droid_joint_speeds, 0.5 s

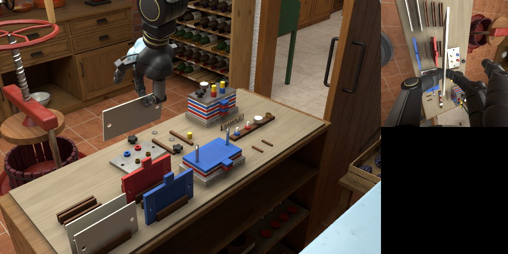R joints -9 23 -2 112 -6 24 16, 744 70 374, 36 -2 -93, 93 -5 36, 0, tips 0 -12 174, 30 94 176, 0 9 177, -30 94 176. Torso joints 686. Base. Camera -8 564 810, 65 -56 -51, -66 -75 -1

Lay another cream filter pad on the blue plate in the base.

[0.16, -0.14, -0.23, 0.46, -0.12, -0.87, -0.05, 1.00, 0.000, 0.000, 0.000, 0.000, 0.000, 0.000, 0.000, 0.000, 0.000, 0.000, 0.000, 0.000, 0.000, 0.000, 0.000, 0.000]
